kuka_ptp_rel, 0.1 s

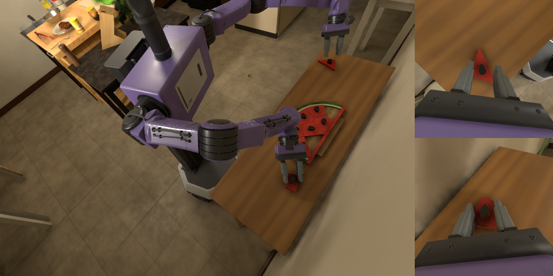R joints 107 6 46 88 38 116 107, 552 -173 32, 34 -75 -57, -91 -41 0, 39. L joints 89 64 84 59 96 93 -108, 586 459 63, 17 -47 -87, -94 -34 0, 39. Torso joints 719. Base. Camera 508 -454 773, -37 39 -84, 90 39 -21

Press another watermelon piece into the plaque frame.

R: PTP_REL {A1 -0.03, A2 -0.03, A3 0.00, A4 -0.08, A5 0.01, A6 -0.01, A7 -0.03}
L: PTP_REL {A1 -1.22, A2 -0.41, A3 0.04, A4 -0.16, A5 0.81, A6 -1.45, A7 0.20}
